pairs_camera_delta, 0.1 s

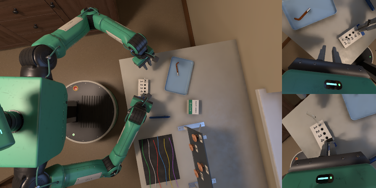R 21 11 1015, 18 -46 87, 93 37 -1, 6. L 38 -161 981, 26 34 90, -72 69 -6, 22. Camera 1060, 1 -6 -100

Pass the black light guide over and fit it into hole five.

R: position x=+0 y=+1 z=+5 grip=-6 | L: position x=+0 y=+0 z=+0
